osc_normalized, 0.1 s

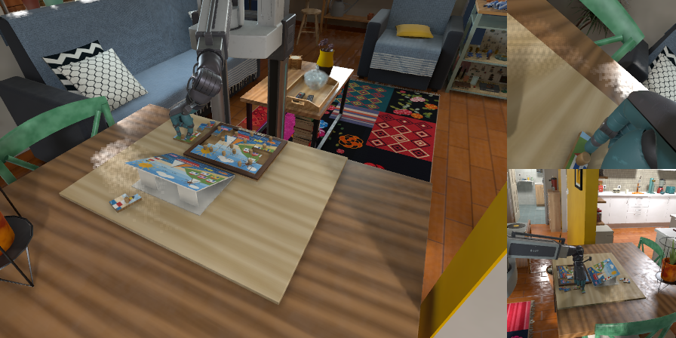R 532 67 38, 1 0 -100, -9 -100 0, 7, tips 15 29 122, 16 66 123, 6 36 87, -9 31 78, -19 32 70. Base. Camera 1255 635 596, -72 -30 -63, -39 92 0

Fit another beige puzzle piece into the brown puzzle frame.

[0.002, -0.002, -0.003, 0.000, 0.000, 0.000, 0.95, 0.000, 0.000, 0.000, 0.000, 0.000, 0.000, 0.000, 0.000, 0.000, 0.000, 0.000, 0.000, 0.000, 0.000, 0.000, 0.000, 0.000, 0.000]
